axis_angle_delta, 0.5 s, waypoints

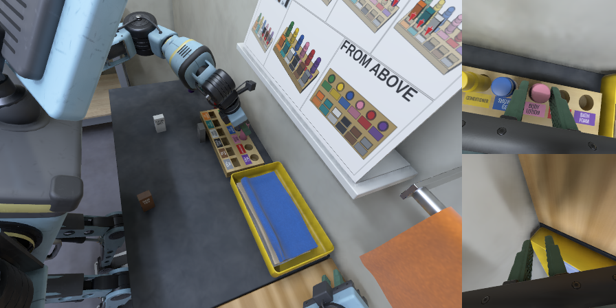R 656 -385 866, 62 49 -61, -71 0 -71, 20. L 645 111 878, 50 0 -87, 0 -100 0, 32. Base. Camera 348 -407 1440, 29 58 -77, 93 -35 9

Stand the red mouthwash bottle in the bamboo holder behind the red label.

left position: -0.6 0.6 4.8; rotation: -0.24 0.71 -0.66 0.7
base: 0.0 0.0 0.0
